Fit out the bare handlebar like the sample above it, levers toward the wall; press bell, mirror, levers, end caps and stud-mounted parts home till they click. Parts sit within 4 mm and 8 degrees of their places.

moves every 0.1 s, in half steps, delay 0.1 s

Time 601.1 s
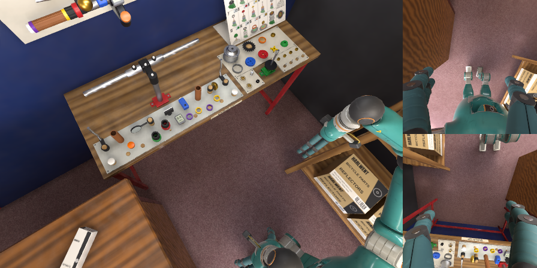C569 R603674313500600500427500432126t500425646i512574647m488574647e664650288 L544688225500600500573500568126t500575645i512426647m488426647e512652161

hold
R500496500 L500496500
R501486498e501488498 L501486498e493506510
R501472498e502472496 L501472498e488504517
R501460498e502460495 L500462500e493490516
R500450500502500501500e499454493 L500452500502500501500e498480514
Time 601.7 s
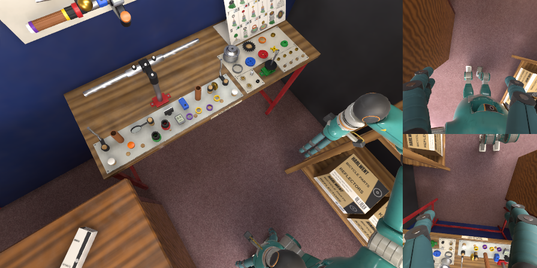C569 R603669313500600500427500432126t500425646i512574647m488574647e664647287 L545683225500600500573500568126t500575645i512426647m488426647e510652163

R502442501e493452490 L501442498e502474514
R501448498e495456491 L501448498e503472512
R501452498e497456492 L500454500e504470511
R500456500e499456493 L500456500e504466506
R500456500e499456493 L500456500e505464502
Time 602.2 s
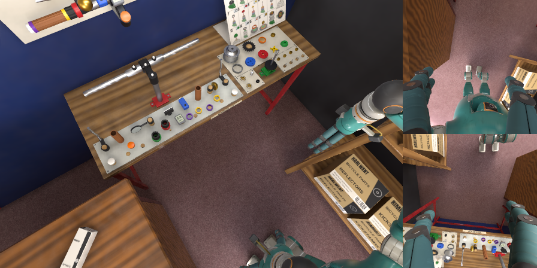C569 R603654312500600501427500432126t500425646i512574647m488574647e663634285 L545669224499600501573500568126t500575645i512426647m488426647e511645166

R501458498e501458494 L500458500499500502500e505464502
R501454498e501456494 L501456498e505462502
R502454501e499454493 L503454499e507462499
R500454500501500503500e501456494 L500454500502500501500e508460497
R500460500e501460494 L500460500e508464497
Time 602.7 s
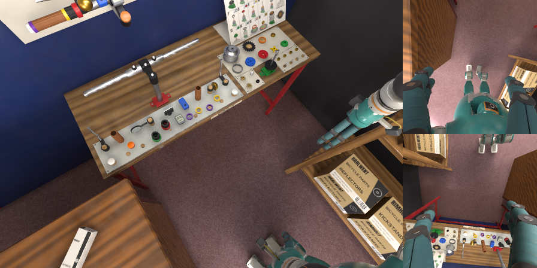C569 R604642312499600501427500432126t500425646i512574647m488574647e662621283 L545656224498600501573501568126t500575645i512426647m488426647e512634166

R500464500500500500500e496462494 L500464500e508466497
R497466501e494462493 L499466502e509464495
R497474503498500499500e496464494 L499474502498500499500e510464491
R496490505e495476496 L497490503e508476492
R496506505499500497500 L496504505499500497500
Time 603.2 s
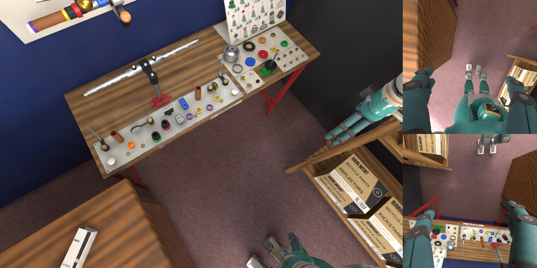C569 R603633312499600501427500432126t500425646i512574647m488574647e661611281 L545647224499600501573501568126t500575645i512426647m488426647e515624165

L497508503
L500496500500500500500
hold
hold
L500498500 E503500
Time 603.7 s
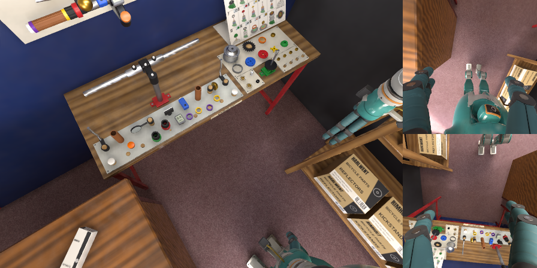C569 R603634313501600500427500432126t500425646i512574647m488574647e661610281 L544648225500600500573500568126t500575645i512426647m488426647e515624165

E520499
E546497
R500498500 E569495
E572495
E553497
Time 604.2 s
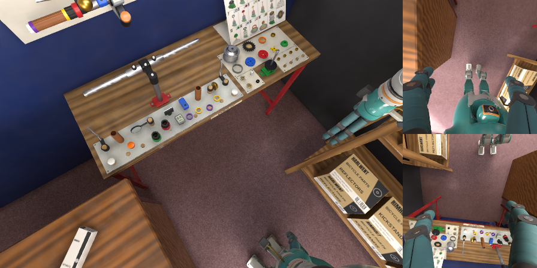C569 R603634313500600500427500432126t500425646i512574647m488574647e661610281 L544648225500600500573500568126t500575645i512426647m488426647e515624165

hold
hold
hold
hold
hold
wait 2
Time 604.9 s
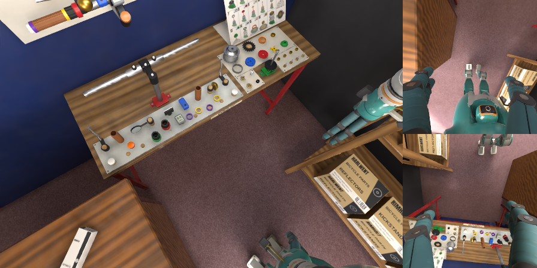C569 R603634313500600500427500432126t500425646i512574647m488574647e661610281 L544648225500600500573500568126t500575645i512426647m488426647e515624165

B503501499
B511503497
B520506495
B529508493
B537510491
B545512489
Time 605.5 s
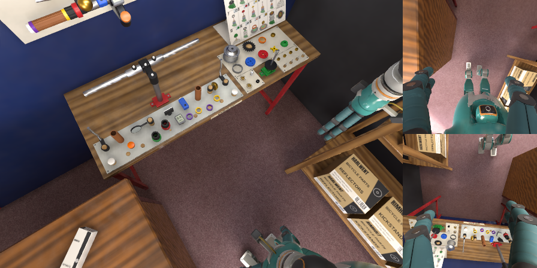C569 R598634317500600500426500433126t500425646i512574647m488574647e655610285 L539648230499600500574500567126t500575645i512426647m488426647e508624171

B551514487
B556516485
B561517484
B564518483
B566518483
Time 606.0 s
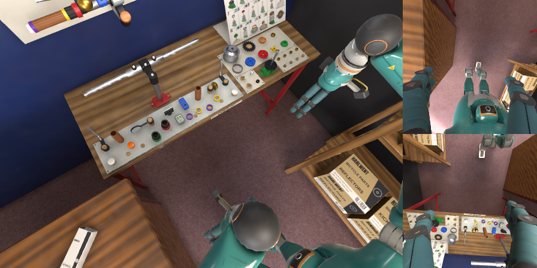C569 R581634335500600500423500437126t500425646i512574647m488574647e636610299 L517648251499600500578500563126t500575645i512426647m488426647e483624193

B566518483
B566518483
B564517484
B560516485
B556515486
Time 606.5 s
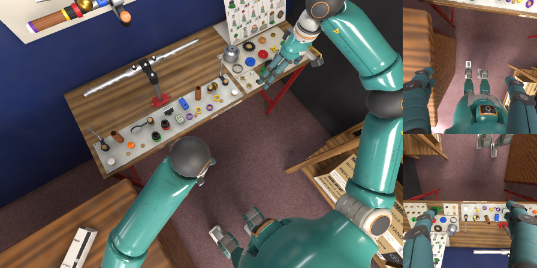C569 R560634358500600500419500442126t500425646i512574647m488574647e614610319 L491648279500600500582500558126t500575645i512426647m488426647e454624223

B550514487
B544513488
B538511490
B530508492
B520505495
